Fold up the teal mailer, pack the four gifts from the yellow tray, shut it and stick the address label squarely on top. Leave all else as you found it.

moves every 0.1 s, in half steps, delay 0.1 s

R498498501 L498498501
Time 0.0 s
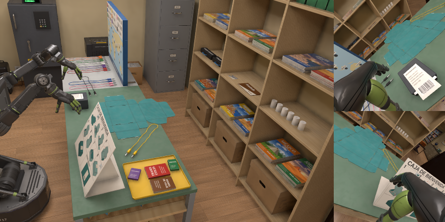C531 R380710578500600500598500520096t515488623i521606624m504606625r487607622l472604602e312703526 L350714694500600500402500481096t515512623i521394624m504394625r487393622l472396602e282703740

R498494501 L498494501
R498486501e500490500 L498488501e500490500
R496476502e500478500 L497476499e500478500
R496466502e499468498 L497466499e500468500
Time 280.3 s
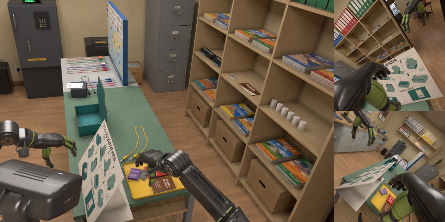C531 R494680434485597520445474580075t515502625i521592625m504592625r487592621l473592608e566665355 L416680449521597514420526446075t515498624i521408626m504408625r487408622l473408608e323679408

hold
hold
hold
hold
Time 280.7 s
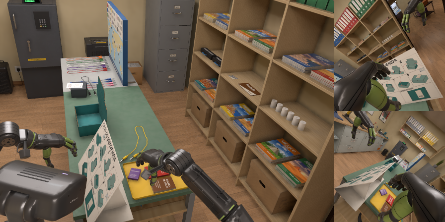C531 R494680434485597520444475579075t515502625i521592625m504592625r487592621l473592608e568665357 L416680448521597515421526445075t515498624i521408626m504408625r487408622l473408608e324679406

hold
hold
B500498502
B500494505
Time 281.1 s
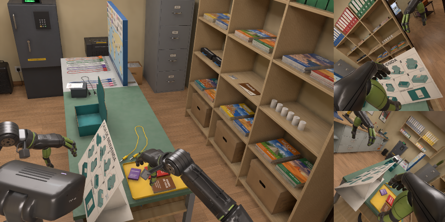C531 R494680434485597520444475579075t515502625i521592625m504592625r487592621l473592608e568665357 L416680448521597514421526445075t515498624i521408626m504408625r487408622l473408608e324679407

B501489509
B502484512
B502478516
B502473521
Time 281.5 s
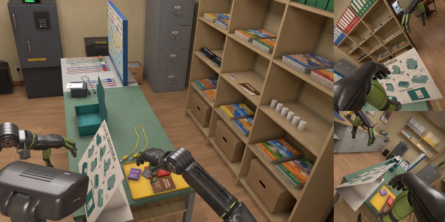C531 R495680435485597520442475578075t515502625i521592625m504592625r487592621l473592608e572665360 L416680448521597515422526443075t515498624i521408626m504408625r487408622l473408608e327679404

B503469525
B504465528
B504460531
B505456534
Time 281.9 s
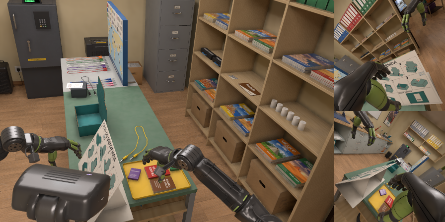C531 R502680438483597519437475574075t515502625i521592625m504592625r487592621l473592608e583665368 L422680445520597517426526437075t515498624i521408626m504408625r487408622l473408608e335679395

B505452538
B506449540
B506445543
B507442545
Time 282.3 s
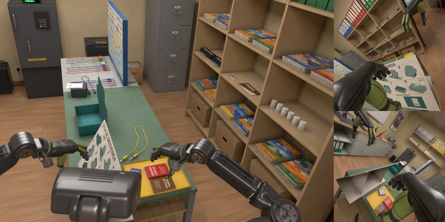C531 R510680444481597517429475566075t515502625i521592625m504592625r487592621l473592608e599665383 L431680442518597519434526430075t515498624i521408626m504408625r487408622l473408608e350679382

B507440547
B508438549
B508436551
B508435552
